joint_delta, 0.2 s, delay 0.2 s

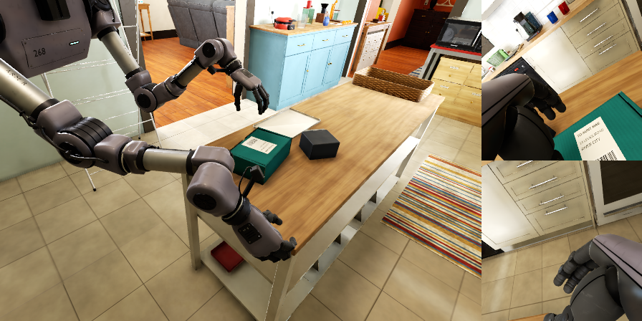R joints 44 1 52 8 -52 73, 767 -242 120, 43 66 -62, 59 -72 -36, 34, tips 15 22 124, 23 72 125, 5 72 125, -13 72 122, -33 73 109. L joints 27 -5 106 9 -88 -15, 601 200 212, 16 -5 -99, -93 32 -17, 80, tips 15 1 124, 25 -94 125, 5 -94 125, -15 -94 122, -37 -91 108. Torso joints 439. Base. Camera 728 -640 592, -14 80 -58, 98 21 5

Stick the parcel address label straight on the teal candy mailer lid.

done
